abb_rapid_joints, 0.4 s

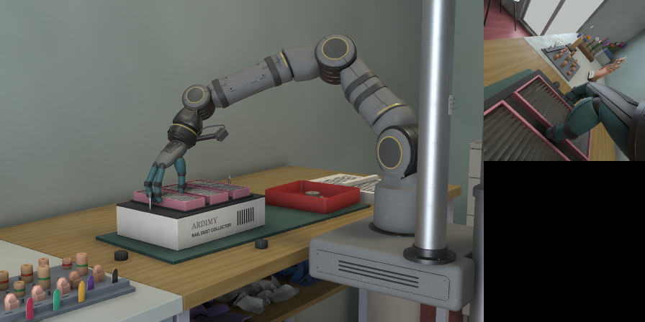R joints 17 42 53 88 1 46 -66, 471 266 100, 0 0 -100, 3 100 0, 52, tips 13 7 105, 18 71 105, 2 71 105. Torso joints 457. Base. Camera -517 1225 385, 63 -76 -15, -77 -63 -1
MoveAbsJ [17.2,42.0,53.4,88.5,1.4,46.1,-66.1], vmax, fine, tool0;
g_MoveTo 52.0;
Set_thumb [12.6,6.7,104.6];
Set_index [18.1,71.1,105.4];
Set_middle [2.4,71.4,105.3];
Set_torso [457.4];
Set_base [0.0,0.0,0.0];

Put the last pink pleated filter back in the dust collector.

MoveAbsJ [17.2,42.0,53.5,88.3,1.3,46.3,-66.2], vmax, fine, tool0;
g_MoveTo 58.5;
Set_thumb [12.4,3.3,104.5];
Set_index [17.6,75.3,105.3];
Set_middle [2.2,75.8,105.3];
Set_base [-0.1,0.0,0.0];
